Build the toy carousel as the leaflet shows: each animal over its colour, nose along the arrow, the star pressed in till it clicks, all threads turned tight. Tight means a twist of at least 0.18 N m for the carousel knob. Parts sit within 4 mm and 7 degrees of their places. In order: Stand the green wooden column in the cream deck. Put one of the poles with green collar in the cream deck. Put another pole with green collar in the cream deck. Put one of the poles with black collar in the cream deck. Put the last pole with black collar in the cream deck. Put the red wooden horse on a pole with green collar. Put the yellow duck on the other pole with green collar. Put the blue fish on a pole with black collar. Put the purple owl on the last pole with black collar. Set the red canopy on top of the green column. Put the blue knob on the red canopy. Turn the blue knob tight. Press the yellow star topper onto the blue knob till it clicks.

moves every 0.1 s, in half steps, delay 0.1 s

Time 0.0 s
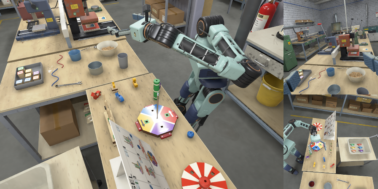C543 R475577455433507574573488567138e600610395

hold
B496501503
B487503511
B475506523
B462509534
B452511542
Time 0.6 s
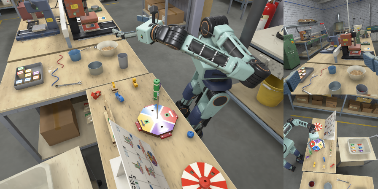C543 R483578448430507571570488571138e608610393

B445512548
B440512553
B439512554
B440512553
B445512549
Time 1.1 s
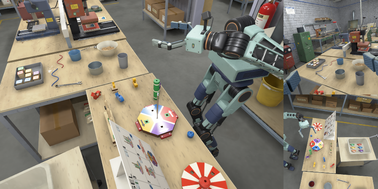C543 R528577420416507554553488584138e665610393

B452511543
B461509535
B472506526
B485503514
hold
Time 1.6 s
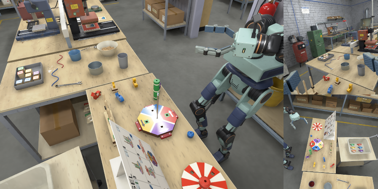C543 R555577408411507544543488589138e692610397

hold
hold
hold
hold
hold
R493520508498498496495
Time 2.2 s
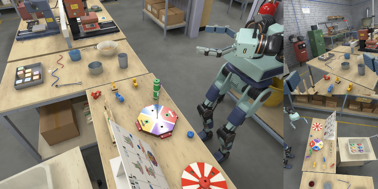C543 R555578408411507544543488589138e694610398

R484542517494494492486
R477564525492490488500e516474505
R471580531490488485484e511460504
R468590534489488483500e507442501
R467592537488488481486e496418497
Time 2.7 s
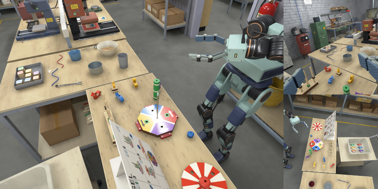C543 R550591413409517538536489593119e696605398

R467594537488488481500e483380497
R467592537490486480486e459334503
R467596537489486479500e427312510
R468594534489486479486e390318517
R467594532491484478500e356328530
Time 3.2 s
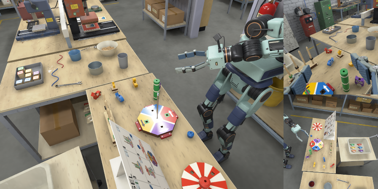C543 R540616424410535525524493597095e688571398

R467592532492484479486e336366536
R467590532492486479500e330402541
R466588531491484478488e327430547
R468582530492484479500e341456549
R471576528493486481494e362480545
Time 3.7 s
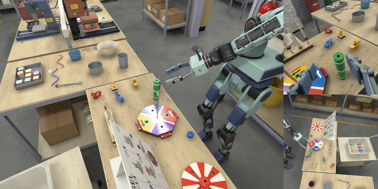C543 R530642433416553510510497599070e646540406

R478560522495490485500e395494537
R484542517496494488500e429498529
R490526512498496492500
R495516507500496496500
R498508505
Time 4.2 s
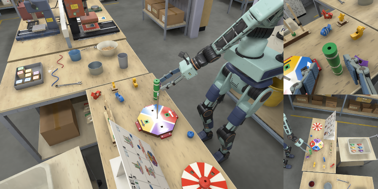C543 R525656439422563501501500600064e621538414

R499504503499500498500
hold
hold
hold
R486516503
